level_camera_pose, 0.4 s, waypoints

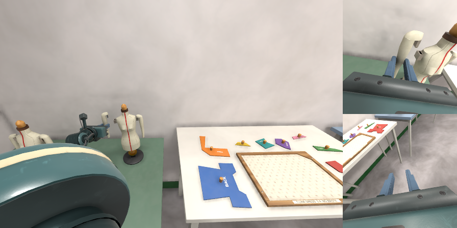R 540 421 -232, 60 58 55, 68 -1 -74, 32. L -367 419 619, 4 30 95, 100 -2 -4, 22. Base. Head 43 29. Camera 1426, 0 49 87, 100 0 0
R635605192560558555568499426032 L408605405504530595600498496022 B500500500 E500500

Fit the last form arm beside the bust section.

L412607408504529595600497496009
